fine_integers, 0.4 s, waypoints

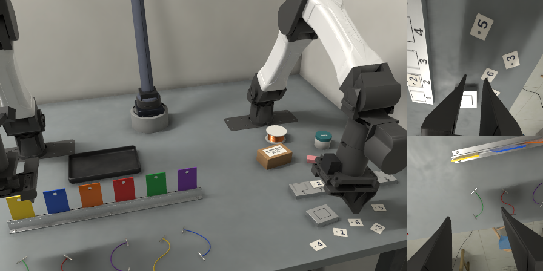R 397 -296 128, 6 1 -100, -2 100 1, 75. L 463 329 28, -1 -13 -99, 100 -7 0, 27. Camera 985 -131 582, -81 23 -53, 27 96 1
39724,-29614,12796,-303,30769,156,7500,46312,32872,2839,22306,20780,-1501,2656

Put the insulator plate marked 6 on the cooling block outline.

39716,-29609,12788,-305,30773,156,7500,48011,32643,2089,24078,18810,-1586,2655
